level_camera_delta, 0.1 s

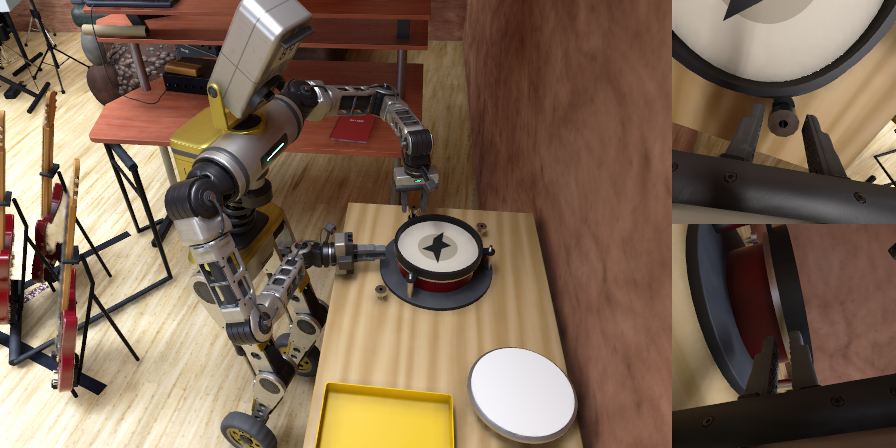R 87 993 1017, 100 0 2, 0 -100 0, 13. L 182 946 1143, 0 100 0, -100 0 -7, 40. Base. Camera 1060, -2 66 75, 100 3 0

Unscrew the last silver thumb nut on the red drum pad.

L500500500499556501500 B500500500
